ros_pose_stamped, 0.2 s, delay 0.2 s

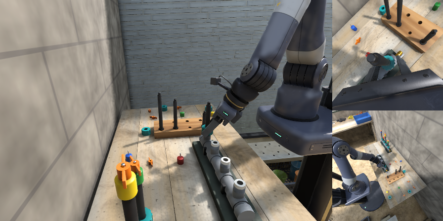R 448 106 97, 47 -29 -83, -52 -85 0, 49. Base. Camera 628 636 401, -7 -92 -39, -99 10 -4
pose: {position: {x: 0.4480, y: 0.1057, z: 0.0970}, orientation: {x: 0.921, y: -0.258, z: 0.279, w: 0.079}}
gripper: {position: 0.0494}
base: {forward: 0.0000, left: 0.0000, turn_left: 0.000}

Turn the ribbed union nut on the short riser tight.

pose: {position: {x: 0.4480, y: 0.1052, z: 0.0966}, orientation: {x: 0.901, y: -0.323, z: 0.273, w: 0.100}}
gripper: {position: 0.0291}
